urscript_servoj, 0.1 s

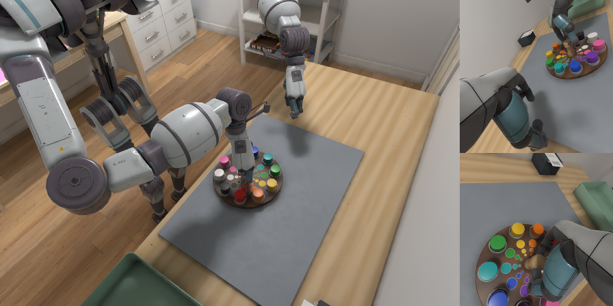R joints 75 28 -83 107 49 -102 129, 590 -4 77, -18 25 -95, 56 -77 -31, 16, tips 24 33 133, 26 82 135, 9 56 78. L joints 78 69 -84 109 82 -39 -12, 613 285 118, 0 0 -100, -65 76 0, 28, tips 24 -25 133, 25 -91 135, 9 -55 92. Torso joints 535. Base. Camera 930 -486 846, -42 50 -76, 82 56 -8
servoj([1.3154, 0.4937, -1.4572, 1.8639, 0.8531, -1.7816, 2.2547]) # right
rq_move(222) # right
set_thumb([0.024, 0.033, 0.133]) # right
set_index([0.026, 0.082, 0.135]) # right
set_middle([0.009, 0.056, 0.078]) # right
servoj([1.3542, 1.2053, -1.4662, 1.9096, 1.4354, -0.6769, -0.2154]) # left
rq_move(195) # left
set_thumb([0.024, -0.025, 0.133]) # left
set_index([0.025, -0.091, 0.135]) # left
set_middle([0.009, -0.055, 0.092]) # left
set_torso([0.535])
set_base([0.000, 0.000, 0.0000])

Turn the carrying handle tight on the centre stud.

servoj([1.2492, 0.4298, -1.3635, 1.8014, 0.9065, -1.9427, 2.6592]) # right
rq_move(254) # right
set_thumb([0.026, 0.046, 0.129]) # right
set_index([0.028, 0.070, 0.130]) # right
set_middle([0.009, 0.056, 0.079]) # right
servoj([1.3554, 1.2059, -1.4653, 1.9107, 1.4354, -0.6773, -0.2151]) # left
rq_move(194) # left
set_thumb([0.024, -0.024, 0.133]) # left
set_index([0.024, -0.091, 0.135]) # left
set_base([0.000, 0.000, -0.0005])
